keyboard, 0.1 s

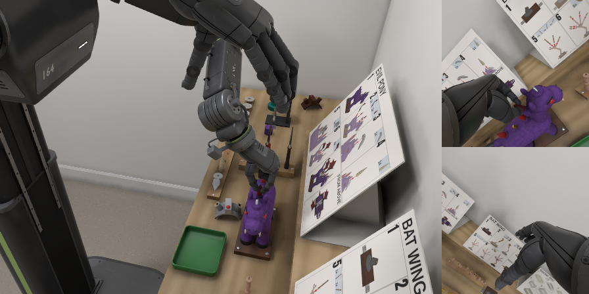R 18 194 348, 0 100 0, 97 0 -23, 81, tips 13 -10 103, 18 89 104, 3 90 105, -11 90 102, -24 88 86. L 97 588 606, 0 100 -2, -97 0 23, 0, tips 10 -30 104, 14 -45 104, 6 -38 52, -9 -36 47, -19 -35 43. Base. Camera 796, 1 62 79, 100 -2 0

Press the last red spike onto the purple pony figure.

-
